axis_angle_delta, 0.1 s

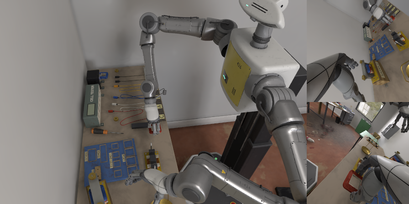R 474 -30 108, 1 2 -100, -1 100 2, 58, tips 12 13 134, 26 87 135, 7 87 135, -11 47 60. L 579 434 340, 47 18 -87, -50 86 -9, 104, tips 9 10 133, 25 -112 135, 6 -113 135, -11 -113 131. Base. Camera 592 756 1109, -10 -70 -71, -99 14 0

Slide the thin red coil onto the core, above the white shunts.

right position: 0.1 1.3 3.6; rotation: -0.02 0.09 -1.00 6.8; gripper: 4.3; thumb: 0.1 2.1 -0.3; index: -0.1 -0.9 -0.1; middle: 0.0 -0.9 -0.1; ring: 0.0 -0.1 0.0
left position: 0.0 0.0 0.1; rotation: 0.99 -0.15 0.04 0.1; thumb: 0.0 0.0 0.0; index: 0.0 0.0 0.0; middle: 0.0 0.0 0.0; ring: 0.0 0.0 0.0
base: 0.0 0.0 0.0
